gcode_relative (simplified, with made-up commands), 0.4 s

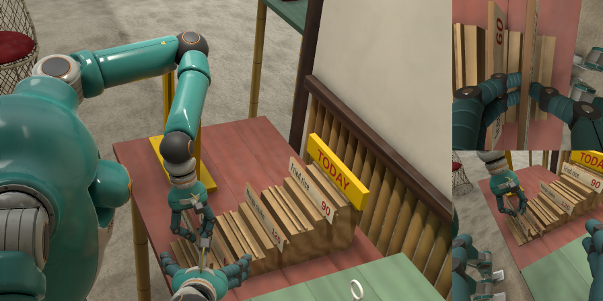R 334 -213 278, 18 87 -46, 98 -21 0, 126, tips 0 -75 146, 12 74 147, -12 74 147. L 339 24 106, 18 -18 -97, -95 -27 -12, 2, tips 0 8 142, 12 -11 144, -12 -11 144. Base. Camera 250 -885 1022, 13 80 -59, 99 -13 5

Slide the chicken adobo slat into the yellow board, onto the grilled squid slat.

T2 G91 G1 X26.6 Y31.0 Z86.0 A0.0 B0.0 C0.0 S0.0
